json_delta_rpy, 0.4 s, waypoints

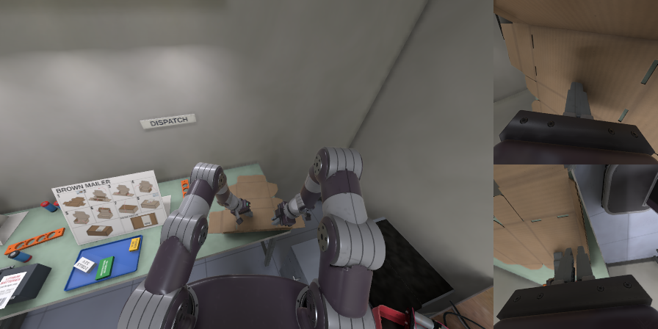R 409 -132 101, 11 40 -91, -99 -4 -13, 10. L 492 -17 17, 10 -55 -83, -1 84 -55, 0. Base. Camera 25 0 845, 72 0 -69, 1 -100 0

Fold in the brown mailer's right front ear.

{"right": {"position": {"x": -56.4, "y": -51.3, "z": -8.0}, "rotation": {"roll": 1.8, "pitch": 0.7, "yaw": 0.7}, "grip": 0.00}, "left": {"position": {"x": -2.2, "y": -0.5, "z": -3.9}, "rotation": {"roll": 0.3, "pitch": 0.2, "yaw": -0.2}}, "base": {"forward": -0.2, "left": 0.2, "turn_left": 0.0}}
